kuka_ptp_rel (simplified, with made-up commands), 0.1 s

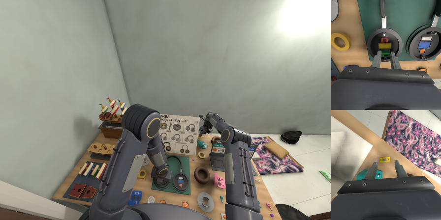R joints 4 75 -5 39 -11 59 -42, 694 -230 52, 10 9 -99, 65 -76 0, 50. L joints -38 55 -16 127 -34 9 54, 308 64 42, 0 0 -100, -12 -99 0, 25. Torso joints 583. Base. Camera 59 10 808, 77 10 -63, 12 -99 0

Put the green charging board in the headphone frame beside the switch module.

R: PTP_REL {A1 0.06, A2 0.54, A3 0.00, A4 -0.45, A5 0.00, A6 -0.09, A7 0.01}
L: PTP_REL {A1 -0.01, A2 0.35, A3 -0.13, A4 -0.08, A5 0.10, A6 -0.27, A7 0.16}
L: GRIP(21.1)
